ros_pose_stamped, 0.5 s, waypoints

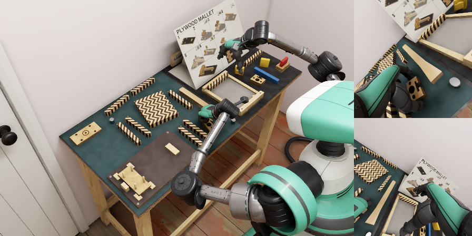R 588 -104 257, 0 0 -100, 100 0 0, 96, tips 15 -12 123, 21 106 124, 4 106 125, -13 107 122, -28 104 102. L 539 25 22, 0 1 -100, -100 6 0, 65, tips 15 -7 124, 24 -87 125, 7 -87 125, -10 -40 66, -21 -39 60. Base. Camera -109 709 1116, 52 -41 -75, -62 -79 0
right_pose: {position: {x: 0.5883, y: -0.1038, z: 0.2565}, orientation: {x: -0.707, y: -0.707, z: 0.000, w: 0.000}}
right_gripper: {position: 0.0960}
right_thumb: {thumb_x: 0.0149, thumb_y: -0.0120, thumb_z: 0.1231}
right_index: {index_x: 0.0211, index_y: 0.1056, index_z: 0.1242}
right_middle: {middle_x: 0.0039, middle_y: 0.1063, middle_z: 0.1253}
right_ring: {ring_x: -0.0126, ring_y: 0.1067, ring_z: 0.1216}
right_little: {little_x: -0.0282, little_y: 0.1043, little_z: 0.1022}
left_pose: {position: {x: 0.5385, y: 0.0245, z: 0.0223}, orientation: {x: -0.685, y: 0.729, z: 0.005, w: 0.002}}
left_gripper: {position: 0.0654}
left_thumb: {thumb_x: 0.0148, thumb_y: -0.0066, thumb_z: 0.1242}
left_index: {index_x: 0.0235, index_y: -0.0867, index_z: 0.1253}
left_middle: {middle_x: 0.0068, middle_y: -0.0875, middle_z: 0.1254}
left_ring: {ring_x: -0.0100, ring_y: -0.0397, ring_z: 0.0662}
left_little: {little_x: -0.0211, little_y: -0.0388, little_z: 0.0599}
base: {forward: 0.0000, left: 0.0000, turn_left: 0.000}

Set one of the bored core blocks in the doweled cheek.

right_pose: {position: {x: 0.5882, y: -0.1040, z: 0.2566}, orientation: {x: -0.707, y: -0.707, z: 0.000, w: 0.000}}
left_pose: {position: {x: 0.5384, y: 0.0243, z: 0.0222}, orientation: {x: -0.688, y: 0.726, z: 0.004, w: 0.001}}
left_gripper: {position: 0.0532}
left_thumb: {thumb_x: 0.0148, thumb_y: -0.0126, thumb_z: 0.1242}
left_index: {index_x: 0.0235, index_y: -0.0803, index_z: 0.1253}
left_middle: {middle_x: 0.0066, middle_y: -0.0812, middle_z: 0.1254}
left_ring: {ring_x: -0.0101, ring_y: -0.0397, ring_z: 0.0653}
left_little: {little_x: -0.0208, little_y: -0.0392, little_z: 0.0596}
